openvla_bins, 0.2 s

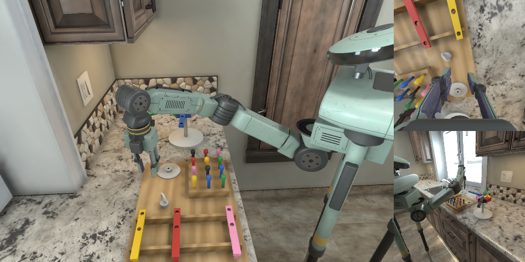R -155 118 774, 4 81 58, -98 -9 20, 36. Base. Camera 654, -2 -85 -52

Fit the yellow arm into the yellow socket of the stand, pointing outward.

126 156 103 133 110 116 76 128 128 128
